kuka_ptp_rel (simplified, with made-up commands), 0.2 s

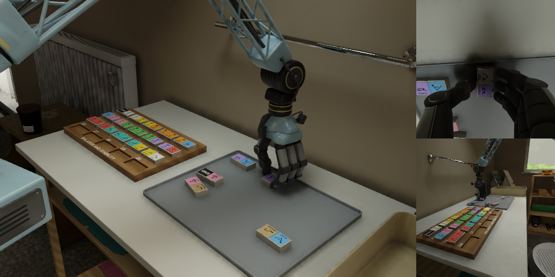R joints 13 55 -10 87 9 40 87, 766 -259 794, -2 -3 -100, -38 -92 3, 39, tips 0 -32 176, 30 30 178, 0 30 178, -30 30 178. Torso joints 504. Camera -145 -607 1365, 76 47 -44, 53 -85 1

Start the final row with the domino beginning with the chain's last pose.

PTP_REL {A1 0.00, A2 0.14, A3 0.01, A4 -0.05, A5 0.02, A6 -0.09, A7 -0.01}
GRIP(39.2)
